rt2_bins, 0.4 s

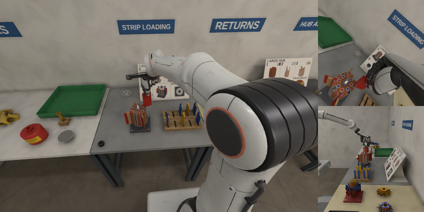R 652 163 268, 6 0 -100, 98 18 6, 0, tips 21 55 176, 33 78 178, 9 75 177, -15 60 79, -31 59 72. Base. Camera 23 150 756, 72 -6 -69, -9 -100 0

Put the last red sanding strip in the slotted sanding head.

0 128 128 124 128 128 128 255 128 128 128 128 128 128 128 128 128 128 128 128 128 128 128 128 128 128
